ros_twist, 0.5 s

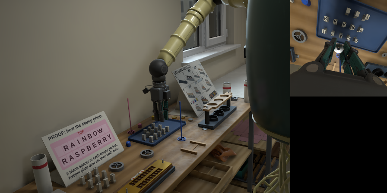R 596 -324 114, 1 1 -100, -25 -97 -1, 23. Camera 140 784 558, 42 -87 -27, -91 -41 -8

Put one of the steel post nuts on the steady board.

twist: {linear: {x: -0.138, y: -0.182, z: 0.045}, angular: {x: 0.00, y: 0.00, z: 0.03}}
gripper: {position: 0.014}
